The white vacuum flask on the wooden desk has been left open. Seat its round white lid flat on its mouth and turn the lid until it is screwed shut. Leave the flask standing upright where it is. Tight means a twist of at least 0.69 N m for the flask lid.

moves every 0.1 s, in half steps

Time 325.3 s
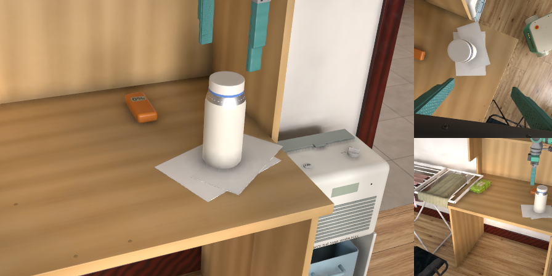C531 R514599486500600500558500418128e607529512

hold
hold
hold
hold
hold
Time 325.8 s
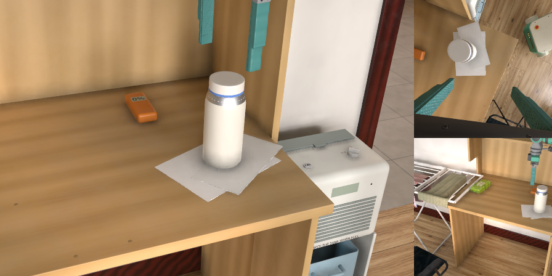C531 R514599486500600500558500418128e607529512

hold
hold
hold
hold
hold
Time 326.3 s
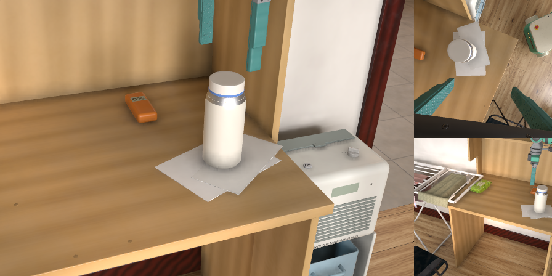C531 R514599486500600500558500418128e607529512

done
